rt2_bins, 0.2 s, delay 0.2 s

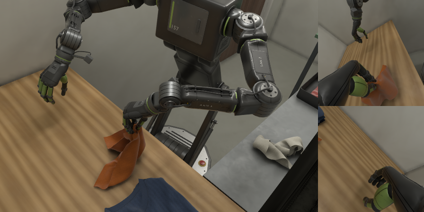R 547 -257 138, -1 0 -100, 100 2 -1, 40, tips 15 19 124, 21 74 126, 4 75 125, -12 75 121, -28 77 109. L 496 75 167, 0 1 -100, -25 97 1, 0, tips 15 -39 125, 22 -51 126, 7 -51 126, -13 -47 122, -28 -49 109. Base. Camera 1126 504 964, -65 -36 -67, -57 81 11

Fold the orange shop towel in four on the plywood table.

0 128 128 128 128 128 128 148 128 128 128 128 128 128 128 128 128 128 128 128 128 128 128 126 140 127 128 128 145 255 128 128 128 128 128 128 128 128 128 128 128 128 128 128 128 128 128 128
